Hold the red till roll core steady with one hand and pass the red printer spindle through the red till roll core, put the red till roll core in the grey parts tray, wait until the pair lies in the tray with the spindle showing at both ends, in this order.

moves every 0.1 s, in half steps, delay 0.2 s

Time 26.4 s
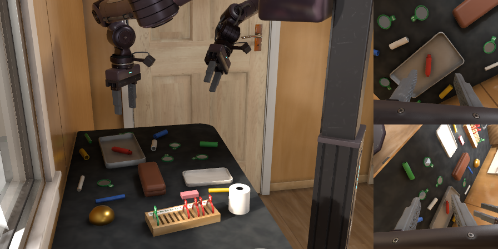C520 R518588585467571437467429437050e596518676 L454596546500600500453500412060e483514481

hold
hold
hold
hold
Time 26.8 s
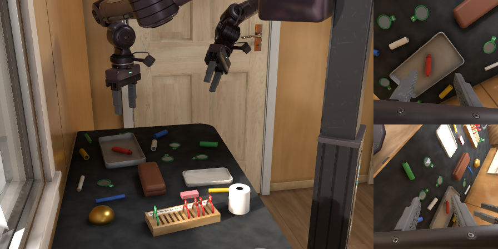C520 R518588585467571437467429437050e596518676 L454596546500600500453500412060e483514481

hold
hold
hold
hold
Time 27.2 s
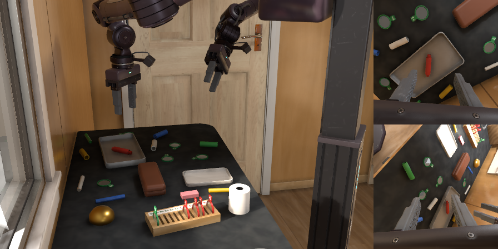C520 R518588585467571437467429437050e596518676 L454596546500600500453500412060e483514481

hold
hold
hold
hold
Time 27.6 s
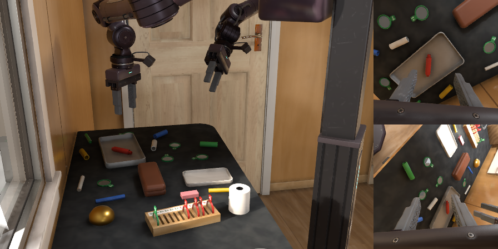C520 R518588585467571437467429437050e596518676 L454596546500600500453500412060e483514481

hold
hold
hold
hold
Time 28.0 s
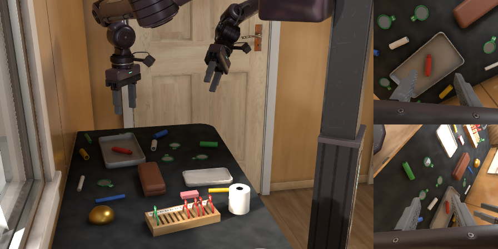C520 R518588585467571437467429437050e596518676 L454596546500600500453500412060e483514481

hold
hold
hold
hold
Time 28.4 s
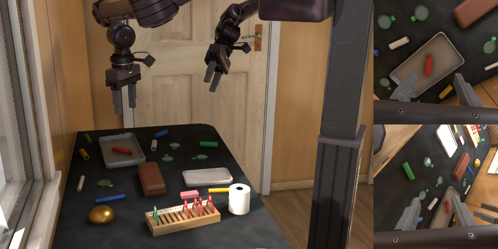C520 R518588585467571437467429437050e596518676 L454596546500600500453500412060e483514481

hold
hold
hold
hold
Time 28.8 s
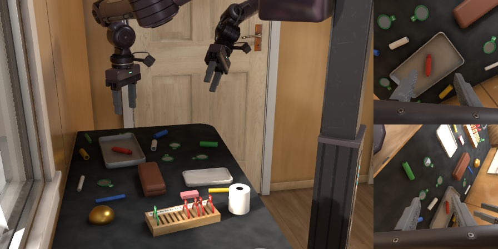C520 R518588585467571437467429437050e596518676 L454596546500600500453500412060e483514481

hold
hold
hold
hold
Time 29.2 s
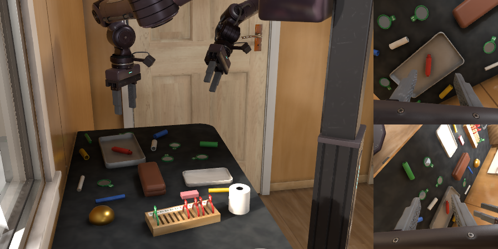C520 R518588585467571437467429437050e596518676 L454596546500600500453500412060e483514481

done
